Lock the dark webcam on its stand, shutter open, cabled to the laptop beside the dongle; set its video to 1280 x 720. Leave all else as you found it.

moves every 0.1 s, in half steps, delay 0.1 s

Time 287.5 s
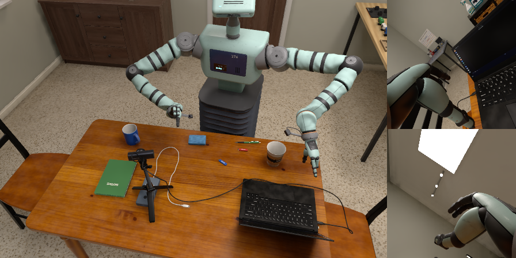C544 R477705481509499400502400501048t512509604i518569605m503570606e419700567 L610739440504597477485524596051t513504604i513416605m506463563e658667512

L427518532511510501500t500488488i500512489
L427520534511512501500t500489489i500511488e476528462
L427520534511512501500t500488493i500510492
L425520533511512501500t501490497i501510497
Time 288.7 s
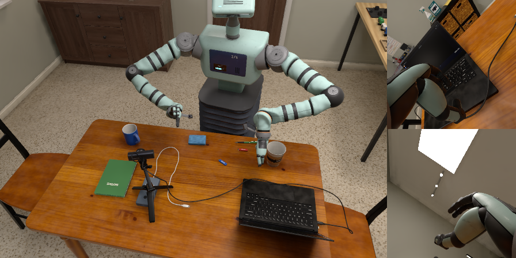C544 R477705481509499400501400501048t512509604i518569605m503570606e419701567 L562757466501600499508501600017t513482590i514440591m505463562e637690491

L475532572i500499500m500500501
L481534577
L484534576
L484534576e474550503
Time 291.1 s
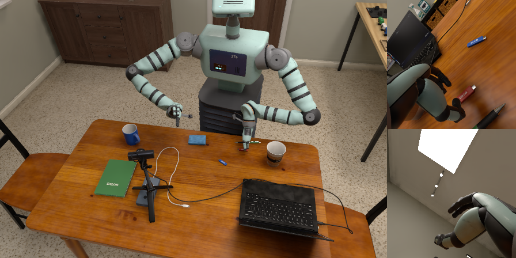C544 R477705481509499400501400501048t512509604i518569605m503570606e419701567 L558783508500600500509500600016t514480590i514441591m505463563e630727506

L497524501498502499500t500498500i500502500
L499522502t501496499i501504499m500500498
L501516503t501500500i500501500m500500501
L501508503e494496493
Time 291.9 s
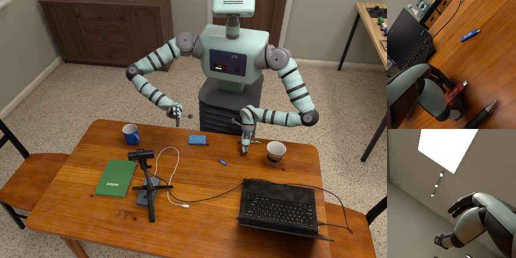C544 R477705481509499400501400501048t512509604i518569605m503570606e419700567 L558788508500600500510500599014t514479591i514443591m505463562e628728506

L501500503
L501502503
L499502502
L500502500
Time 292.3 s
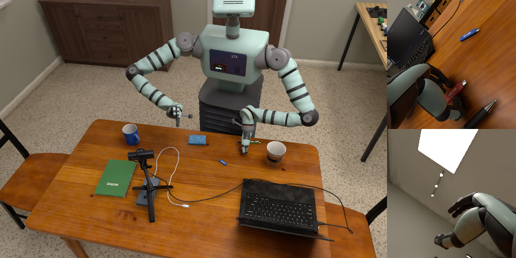C544 R477705481509499400501400501048t512509604i518569605m503570606e419700567 L558789509500600500510500599014t514479591i514443591m505463562e628728506

L502504501
L502498501i500499501
hold
hold
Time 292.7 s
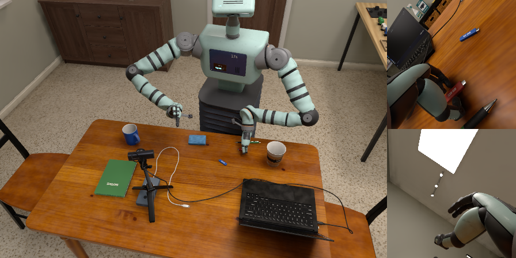C544 R477705481509499400501400501048t512509604i518569605m503570606e419700567 L558789508500600500510500599014t514479591i514443591m505463562e628728506

hold
hold
Li499498501
Lt500497500i500501501
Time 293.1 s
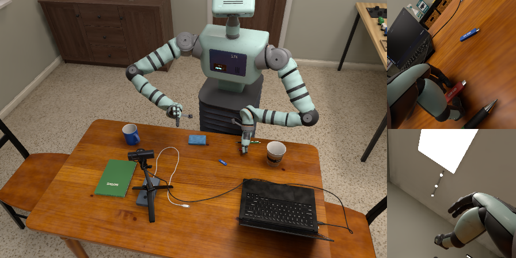C544 R477705481509499400501400501048t512509604i518569605m503570606e419700567 L558789508500600500510500599014t514479591i514443591m505463562e628728506

Lt500495500i500504501
Li500505500
Li500505500
Lt500498500i500505500
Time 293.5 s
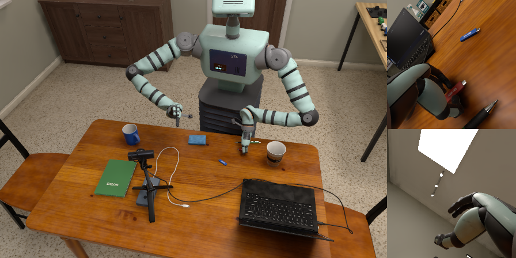C544 R477705481509499400501400501048t512509604i518569605m503570606e419700567 L558789508500600500510500599007t514475591i515447591m505463562e628728506

Li500505500
Lt500498500i500505500
Lt500500499i500501499
Lt501498498i501502498m500500497
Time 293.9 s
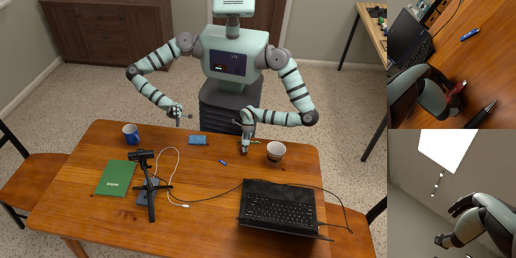C544 R477705481509499400501400501048t512509604i518569605m503570606e419700567 L558789508500600500510500599005t514474591i515450592m505463562e628728506

hold
Lt501496499i501504499
Lm500500497
hold
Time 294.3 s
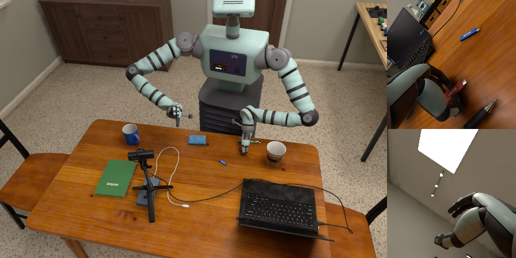C544 R477705481509499400501400501048t512509604i518569605m503570606e419700567 L558789508500600500510500599005t515474590i516450591m505463559e628728506

Lm500500497
Lm500500497
hold
L501490503
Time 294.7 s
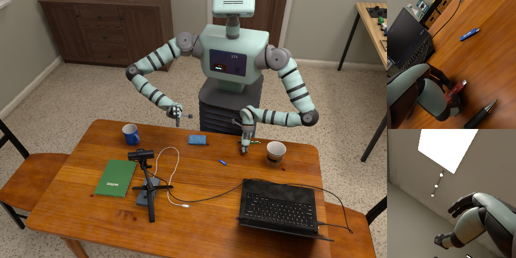C544 R477705481509499400501400501048t512509604i518569605m503570606e419700567 L558789508500600500510500599005t515474590i516450591m505463555e628728506

L501484503
L500482500
L500484500
L501490503
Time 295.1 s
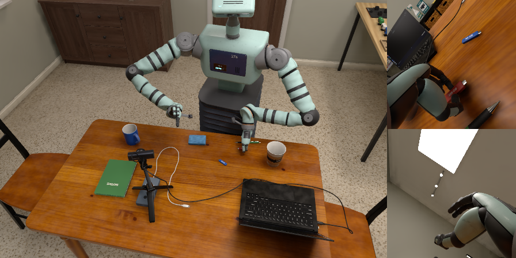C544 R477705481509499400501400501048t512509604i518569605m503570606e419700567 L558786508500600500510500599005t515474590i516450592m505463555e629728506

L501494503
hold
hold
L488498503
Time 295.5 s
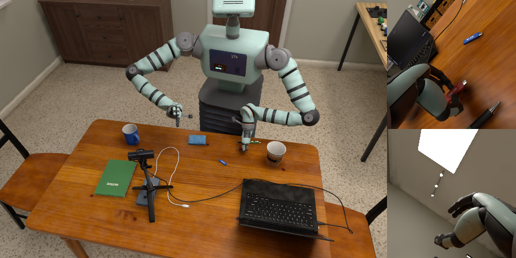C544 R477705481509499400501400501048t512509604i518569605m503570606e419700567 L558786508500600500510500599005t515474590i516450592m505463555e629728507

L474500503
L471500502500498500500
L471498502e471516500
L471498504499498502500e470514499
